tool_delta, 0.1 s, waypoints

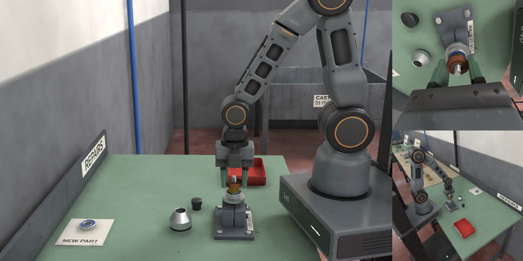R 91 476 1028, 0 100 1, 100 0 -7, 41. Base. Camera 603, 0 31 95, 100 1 0

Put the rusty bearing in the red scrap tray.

R500500495500500582490 B501500500
